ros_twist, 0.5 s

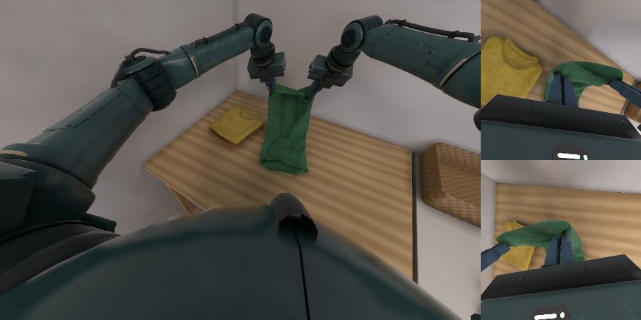R 689 -99 972, 41 19 -89, 8 -98 -17, 5. L 686 45 970, 40 -27 -87, -10 -96 25, 4. Base. Head 14 53. Camera 101 18 1277, 59 15 -79, 25 -97 0

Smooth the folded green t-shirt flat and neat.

right_twist: {linear: {x: 0.028, y: 0.000, z: 0.003}, angular: {x: -0.01, y: -0.09, z: 0.00}}
right_gripper: {position: 0.006}
left_twist: {linear: {x: 0.027, y: -0.001, z: 0.003}, angular: {x: 0.01, y: -0.08, z: 0.01}}
left_gripper: {position: 0.006}
cmd_vel: {linear: {x: 0.000, y: 0.000}, angular: {z: 0.000}}
head: {pan: 0.00, tilt: 0.00}
